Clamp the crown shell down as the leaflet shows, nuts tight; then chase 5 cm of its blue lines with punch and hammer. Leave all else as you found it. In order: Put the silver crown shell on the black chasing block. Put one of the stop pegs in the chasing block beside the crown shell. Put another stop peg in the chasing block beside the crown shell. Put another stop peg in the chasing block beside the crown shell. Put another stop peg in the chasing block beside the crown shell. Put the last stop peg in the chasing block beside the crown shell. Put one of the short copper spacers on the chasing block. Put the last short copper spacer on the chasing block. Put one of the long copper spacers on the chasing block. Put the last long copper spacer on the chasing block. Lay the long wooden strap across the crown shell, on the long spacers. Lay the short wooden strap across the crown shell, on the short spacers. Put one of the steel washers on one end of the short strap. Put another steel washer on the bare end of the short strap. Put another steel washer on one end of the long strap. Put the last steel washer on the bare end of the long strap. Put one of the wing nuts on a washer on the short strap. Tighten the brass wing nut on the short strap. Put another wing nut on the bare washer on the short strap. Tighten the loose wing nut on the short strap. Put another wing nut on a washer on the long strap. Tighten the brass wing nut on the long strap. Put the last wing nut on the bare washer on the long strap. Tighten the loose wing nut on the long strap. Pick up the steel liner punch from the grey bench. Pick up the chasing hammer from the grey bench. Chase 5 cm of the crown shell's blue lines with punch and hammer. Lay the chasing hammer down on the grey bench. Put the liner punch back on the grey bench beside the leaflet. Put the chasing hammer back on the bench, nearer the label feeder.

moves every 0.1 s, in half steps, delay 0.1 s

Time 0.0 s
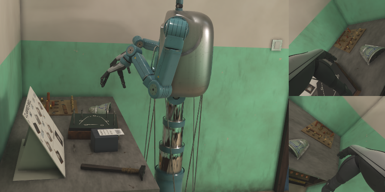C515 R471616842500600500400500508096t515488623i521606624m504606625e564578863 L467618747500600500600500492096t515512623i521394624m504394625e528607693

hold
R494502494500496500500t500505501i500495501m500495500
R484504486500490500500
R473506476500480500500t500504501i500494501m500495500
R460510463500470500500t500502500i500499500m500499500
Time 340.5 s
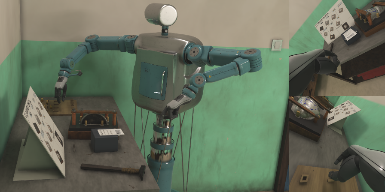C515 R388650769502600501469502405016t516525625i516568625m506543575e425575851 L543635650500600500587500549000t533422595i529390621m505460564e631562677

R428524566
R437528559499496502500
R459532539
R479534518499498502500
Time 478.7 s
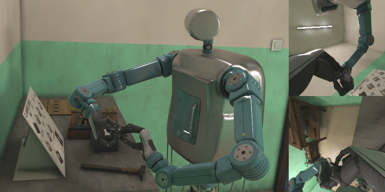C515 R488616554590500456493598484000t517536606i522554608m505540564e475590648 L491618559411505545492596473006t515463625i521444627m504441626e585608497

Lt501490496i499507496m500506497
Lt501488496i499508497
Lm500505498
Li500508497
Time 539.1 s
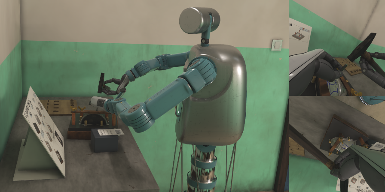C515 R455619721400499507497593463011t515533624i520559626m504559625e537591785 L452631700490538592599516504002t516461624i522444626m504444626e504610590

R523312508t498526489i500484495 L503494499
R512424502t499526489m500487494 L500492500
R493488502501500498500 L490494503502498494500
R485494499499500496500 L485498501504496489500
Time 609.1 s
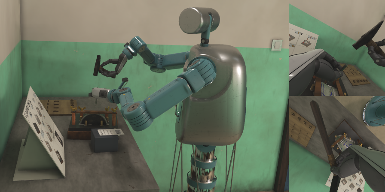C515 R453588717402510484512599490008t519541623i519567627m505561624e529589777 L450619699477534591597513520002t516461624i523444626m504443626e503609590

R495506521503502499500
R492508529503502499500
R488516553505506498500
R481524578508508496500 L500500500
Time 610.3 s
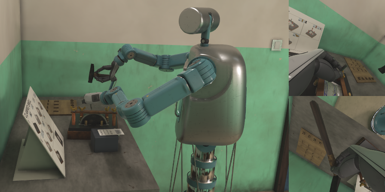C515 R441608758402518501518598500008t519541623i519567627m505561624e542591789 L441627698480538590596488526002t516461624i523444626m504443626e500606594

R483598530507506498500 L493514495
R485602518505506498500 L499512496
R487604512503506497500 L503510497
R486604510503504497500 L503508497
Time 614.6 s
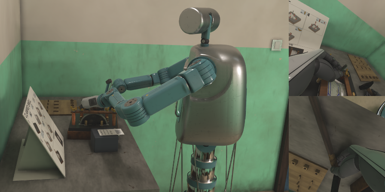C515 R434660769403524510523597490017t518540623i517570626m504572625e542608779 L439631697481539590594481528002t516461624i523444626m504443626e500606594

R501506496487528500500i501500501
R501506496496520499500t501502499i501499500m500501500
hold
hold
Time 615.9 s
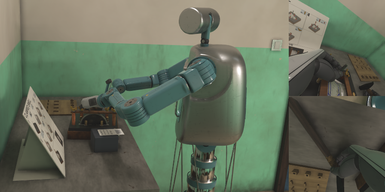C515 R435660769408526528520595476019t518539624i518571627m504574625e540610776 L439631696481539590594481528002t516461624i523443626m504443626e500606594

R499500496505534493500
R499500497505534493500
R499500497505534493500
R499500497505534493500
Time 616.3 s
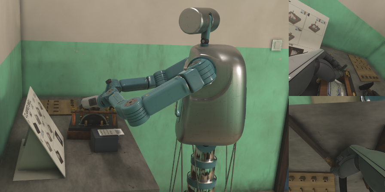C515 R435660769419529550518595474019t518539624i518571627m504574625e535611769 L439631696481539590594481528002t516461624i523443626m504443626e500606594

R499500497503532492500
R499500497503526492500
R501500498502518494500
R500502500501510498500
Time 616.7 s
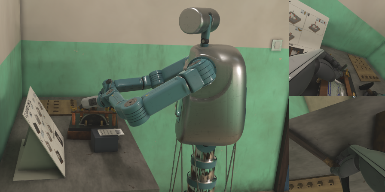C515 R435660769432532567517595473019t518539624i518571627m504574625e528610761 L439631696481539590594481528002t516461624i523443626m504443626e500606594

hold
R500500500500502500500
hold
hold
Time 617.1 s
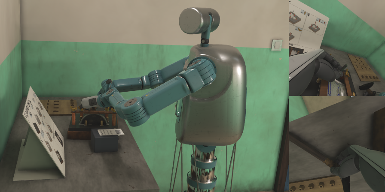C515 R436660769435532569517595472019t518539624i518571627m504574625e527609759 L439631696481539590594481528002t516461624i523444626m504443626e500606594

Rt497495501i503490499m500498501
Ri503487499m500496501
Ri502493498m500495500
Rm500494499
Rm500494500
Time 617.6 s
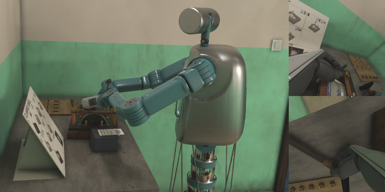C515 R436660770435532569517595472018t516534625i521564627m504570626e527609759 L439631697481539590594481528002t516461624i523443626m504443626e500606594

Rm500495500
Ri500499500m500495500
Rm500495500
Rt500501500m500499500
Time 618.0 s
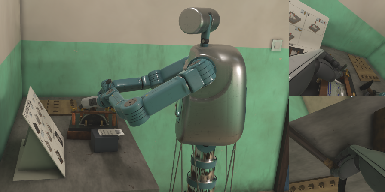C515 R436660769435532569517595472016t515534625i521564626m504565625e527609759 L439631697481540590594481528002t516461624i523443626m504443626e500606594

Rt501514495i499491497m501497498
Rt502526490i499483494m501493497
Rt499502501i500497501m500496501
Ri500502502
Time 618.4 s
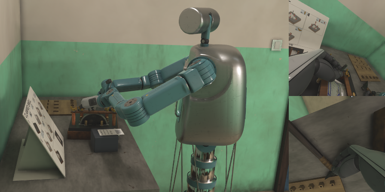C515 R435660769435532569517595472002t516542622i521558624m504560624e527609759 L439631696481539590594481528002t516461624i523443626m504443626e500606594

Rt500495503i500499501m500498501
Rt500501501i500496500m500495500
Ri500496500m500494500
Ri500495500
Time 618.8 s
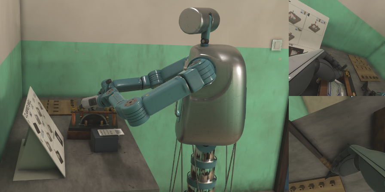C515 R436660769435532569517595472000t515541624i521556625m504555625e527609759 L439631696481539590594481528002t516461624i523443626m504443626e500606594

R500494500t501505498i500497499m500498499 L497492501
R500480500t502519492i499488495m500494496 L494478506
R500458500t503522490i499486494m500493496 L493460508
R499440502t502513496i499492497m500496499 L495444507
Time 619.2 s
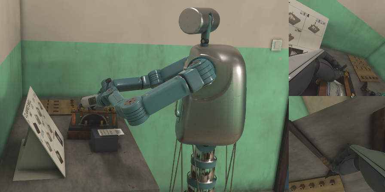C515 R436659769435532569517595472000t515543624i521553625m504551625e527609759 L439630697481540590594481528002t516461624i523444626m504443626e499605594

R499430502t501503499i499497499m501500500 L498442506
R500428500t501501499i499499499 L499452502e485470499
R500438500 L500470500
R500454500t500502499m500499500
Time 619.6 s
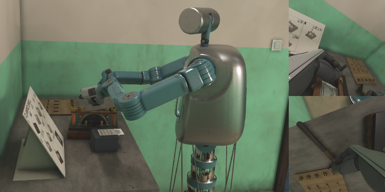C515 R436644770435532569517595472000t515544624i521553625m504551625e526605763 L438618698481540590594481528002t516461624i523444626m504443626e496600595

R500472500i500498500 L500498500
hold
R500498500
hold
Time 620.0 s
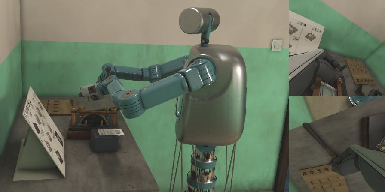C515 R436638769435532569517595472000t515544624i522554626m504551625e526602765 L438617698481540590594481528002t516461624i523444626m504443626e496598594

hold
L499504496494502500500
L499506491485504499500
L499508485475506500500
Rt501503499 L500512481468506500500
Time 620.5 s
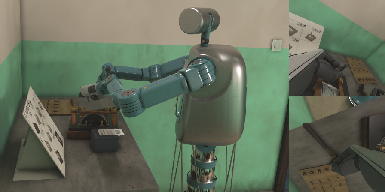C515 R436638769435532569517595472000t515543624i522553626m504551625e526602765 L438618697482544588594482528002t516461624i523444626m504443626e495597594

L501516479464508500500
Rt501504500i499497499 L500516477462508499500e487458502
L496518469463508498500e487458500
Rt501504499 L495522465463508498500e490462499
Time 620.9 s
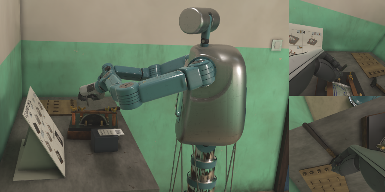C515 R436638769435532569517595472000t515543624i521553626m504551625e526602764 L438621692487565575596489526002t516461624i523444626m504443626e493589594

L494526458463506498500
Rt500503498i500498499 L491528452462506499500
L489530447461506497500
L488532443461504497500
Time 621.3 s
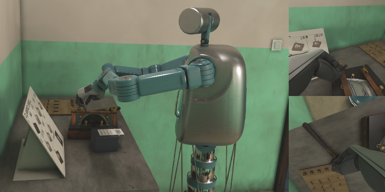C515 R436638769435532569517595472000t515544624i521554626m504551625e526602765 L437627684491581558597494524002t516461624i523444626m504443626e491583593

L488534437463504498500
L488538432463504496500
L485538427461502495500e499484496
L484540425462500493500
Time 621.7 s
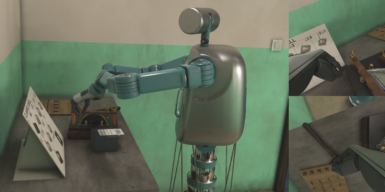C515 R436638769435532569517595472000t515544624i521554625m504551625e526602765 L435635668495595531598498521002t516461624i523444626m504443626e491580592

L485550423464500494500
L486564430468502495500
L491580448475502498500
L495586471485500499500e502534518
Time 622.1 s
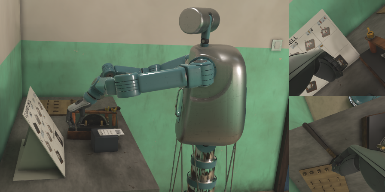C515 R436638769435532569517595472000t515544624i521554625m504551625e526602765 L432647651499600505598499521002t516461624i523444626m504443626e491580591

L498574489e502530520
L499552497498500499500
L500528500
hold
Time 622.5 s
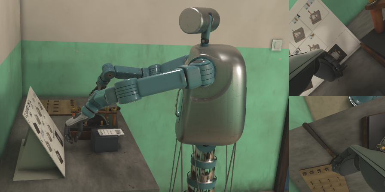C515 R436638769435532569517595472000t515544624i521554625m504551625e526602764 L431662647501600498598500521002t516461624i523444626m504443626e492587595

L500500500
hold
hold
L500502500
L500506500
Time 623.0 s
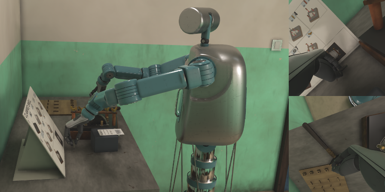C515 R436638769435532569517595472000t515544624i521554625m504551625e526602764 L431663647501600498598500521002t516461624i523444626m504443626e492587595

L500510500
L500512500
L501512503
L502512501
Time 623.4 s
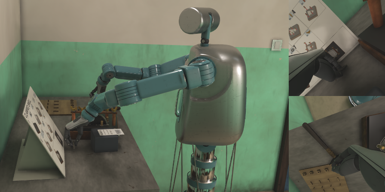C515 R436638769435532569517595472000t515544624i521554625m504551625e526602764 L431665647501600498598500521002t516461624i523444626m504443626e492588596

L500510500
L500508500
L499506502
L500506500
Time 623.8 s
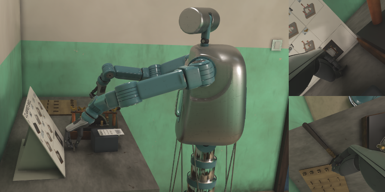C515 R436638769435532569517595472000t515544624i521554625m504551625e526602764 L431667647501600498598500521002t516461624i523444626m504443626e492590596

L500506500
L500508500
L500500500
L500500500500500500500t503479491
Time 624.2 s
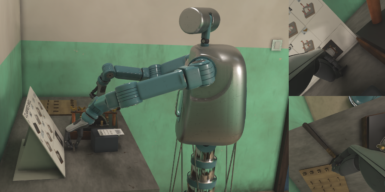C515 R436637769435532569517595472000t515544624i521554625m504551625e526602764 L431668647500600498598500521002t516461624i522444626m504443626e492590597

hold
hold
Lt502479491
Li498511496
Lt501482493i499510497m500507497
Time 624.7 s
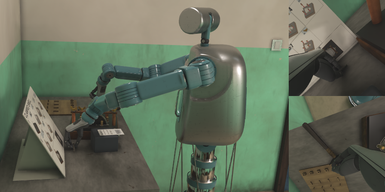C515 R436638769435532569517595472000t515544624i521554625m504551625e526602764 L431668647500600498598500521002t516461624i523444626m504443626e492590597

L501500498t500492498i500504499m500503499
Lt500501500i500500499m500499500
Lt500501500i500499500
Lt500501500i500498500m500498500
